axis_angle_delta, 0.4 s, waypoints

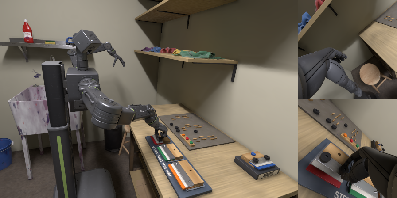R 438 -358 56, 1 0 -100, 99 -17 1, 10, tips 9 23 105, 17 53 106, 6 37 59, -8 34 53, -18 33 47. L 379 448 372, 0 0 -100, -100 0 0, 81, tips 13 10 103, 18 -89 104, 3 -90 105, -11 -90 102, -24 -88 86. Base. Camera 27 -1065 559, 39 87 -31, 92 -40 6

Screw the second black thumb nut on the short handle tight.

right position: 0.0 0.0 0.0; rotation: -0.27 0.45 -0.85 0.1; gripper: 1.4; thumb: 0.4 -0.5 -0.1; index: -0.4 0.4 -0.1; ring: 0.0 0.0 0.0; little: 0.0 0.0 0.0
left position: 0.0 0.0 0.0
